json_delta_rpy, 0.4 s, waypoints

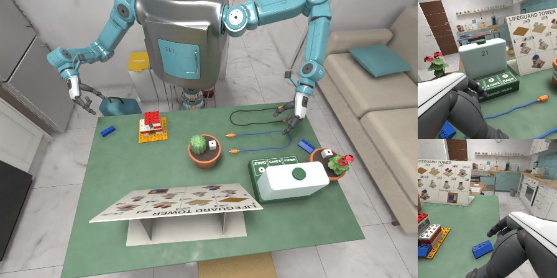R 453 -285 110, -6 61 -79, 99 11 1, 53, tips 15 1 125, 15 93 126, 6 44 74. L 365 507 120, 22 -47 -86, -91 -42 0, 53, tips 15 0 125, 15 -94 125, 6 -44 74. Base. Camera 892 322 756, -51 -11 -85, -24 97 1

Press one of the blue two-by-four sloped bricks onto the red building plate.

{"right": {"position": {"x": 0.0, "y": -0.1, "z": 0.0}, "thumb": {"thumb_x": 0.1, "thumb_y": -0.3, "thumb_z": 0.0}, "index": {"index_x": 0.0, "index_y": -0.2, "index_z": 0.0}, "middle": {"middle_x": 0.0, "middle_y": 0.0, "middle_z": 0.1}}, "left": {"position": {"x": -24.7, "y": 153.2, "z": -50.7}, "rotation": {"roll": -1.5, "pitch": -1.3, "yaw": 26.4}, "grip": 0.56, "thumb": {"thumb_x": -0.1, "thumb_y": 0.5, "thumb_z": -0.1}, "index": {"index_x": 0.0, "index_y": -0.2, "index_z": 0.0}, "middle": {"middle_x": -0.3, "middle_y": 0.0, "middle_z": 0.9}}, "base": {"forward": -0.2, "left": -0.1, "turn_left": 0.0}}
